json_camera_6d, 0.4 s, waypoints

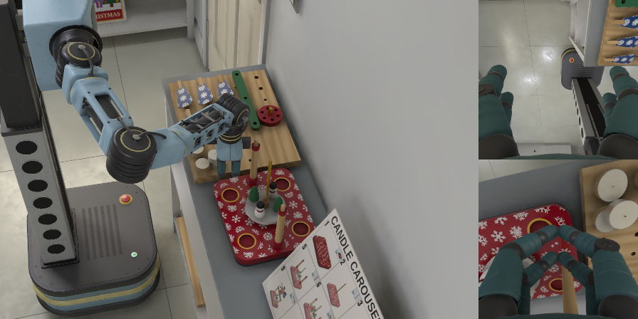R -31 29 1793, -6 65 76, -7 -76 65, 0, tips 19 -7 131, 19 7 131, -19 6 131, -19 -8 131. L -155 -559 1994, -4 65 76, 23 75 -63, 112, tips 19 66 131, 19 -66 131, -19 -66 131, -19 66 131. Base. Camera 1475, 4 -65 -76
{"right": {"position": [-0.031, 0.029, 1.793], "rotation": [-0.996, 0.020, -0.091, -0.075, -0.758, 0.648], "gripper": 0.000, "thumb": [0.019, -0.007, 0.131], "index": [0.019, 0.007, 0.131], "middle": [-0.019, 0.006, 0.131], "ring": [-0.019, -0.008, 0.131]}, "left": {"position": [-0.155, -0.559, 1.994], "rotation": [0.973, -0.147, 0.176, 0.226, 0.746, -0.627], "gripper": 0.112, "thumb": [0.019, 0.066, 0.131], "index": [0.019, -0.066, 0.131], "middle": [-0.019, -0.066, 0.131], "ring": [-0.019, 0.066, 0.131]}, "base": [0.000, 0.000, 0.000]}

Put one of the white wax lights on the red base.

{"right": {"position": [-0.047, -0.021, 1.802], "rotation": [-0.985, 0.098, -0.143, -0.167, -0.752, 0.637], "gripper": 0.034, "thumb": [0.019, -0.025, 0.131], "index": [0.019, 0.025, 0.131], "middle": [-0.019, 0.025, 0.131], "ring": [-0.019, -0.025, 0.131]}, "left": {"position": [-0.155, -0.559, 1.994], "rotation": [0.973, -0.148, 0.175, 0.226, 0.745, -0.628], "gripper": 0.112, "thumb": [0.019, 0.066, 0.131], "index": [0.019, -0.066, 0.131], "middle": [-0.019, -0.066, 0.131], "ring": [-0.019, 0.066, 0.131]}, "base": [0.000, 0.000, 0.000]}
